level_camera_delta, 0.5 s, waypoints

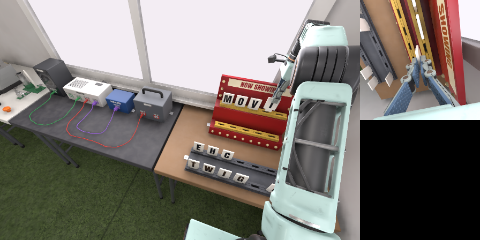R 436 473 568, 0 100 -1, 32 0 95, 5. Base. Camera 750, 0 74 68, 100 0 0

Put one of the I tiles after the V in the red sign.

R506511518501500500495 B500500500
